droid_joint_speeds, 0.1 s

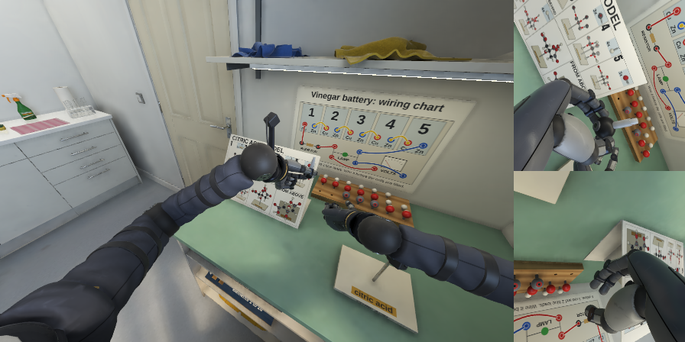R joints 73 48 -85 123 25 -66 -60, 587 -154 170, 97 -22 -13, 3 61 -79, 22, tips 15 29 124, 24 66 125, 6 66 125, -10 40 66, -21 39 60. L joints 63 21 -48 117 38 -91 152, 562 -20 298, 42 -85 -33, -60 -53 60, 25, tips 16 -25 124, 24 -66 126, 6 -65 125, -10 -43 56, -22 -42 51. Torso joints 711. Base. Head 14 35. Camera 135 22 590, 79 20 -58, 25 -97 0

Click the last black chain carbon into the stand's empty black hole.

[-0.03, -0.04, 0.17, -0.11, 0.37, -0.15, 0.33, 0.77, 0.000, 0.000, 0.000, 0.000, 0.000, 0.000, 0.000, 0.000, 0.000, 0.000, 0.000, 0.000, 0.000, 0.000, 0.000, 0.00, 0.00, 0.00, 0.00, 0.00, 0.00, 0.00, 0.89, 0.000, 0.000, 0.000, 0.000, 0.000, 0.000, 0.000, 0.000, 0.000, 0.000, 0.000, 0.000, 0.000, 0.000, 0.000, 0.000, 0.000, 0.000, 0.00, 0.00, 0.00]
